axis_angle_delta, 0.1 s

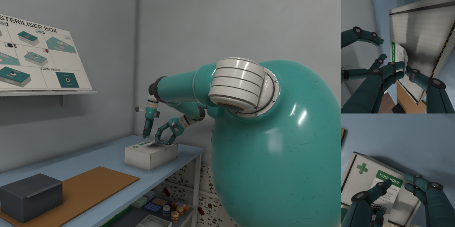R 590 -152 125, 20 3 -98, 50 -86 7, 26, tips 0 -22 146, 12 21 147, -12 21 146. L 503 -138 121, 77 22 -60, -62 0 -79, 0, tips 0 20 143, 12 6 143, -12 7 143. Base. Camera -129 742 398, 54 -83 -14, -84 -55 5

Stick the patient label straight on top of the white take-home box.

right position: -0.7 1.3 -1.3; rotation: 0.01 0.10 -0.99 4.9; gripper: 2.6; thumb: 0.0 0.0 0.0; index: 0.0 0.0 0.0; middle: 0.0 0.0 0.0
left position: 0.0 0.0 0.0; rotation: 0.30 0.95 0.12 0.2; thumb: 0.0 -0.9 -0.3; index: 0.0 0.6 -0.3; middle: 0.0 0.8 -0.5
base: 0.0 0.0 0.0
